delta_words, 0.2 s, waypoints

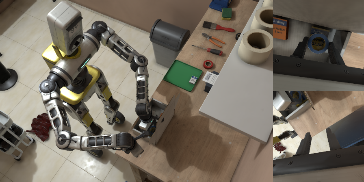R -110 1340 461, 20 97 16, 62 0 -78, 40. L -37 1500 623, 22 97 -13, -52 1 -85, 51. Base. Camera 1560, -7 86 50, 100 9 0

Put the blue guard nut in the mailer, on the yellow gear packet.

R right 0 L right 3 down 20 near 1 tipaway 0 close 6 B500500500
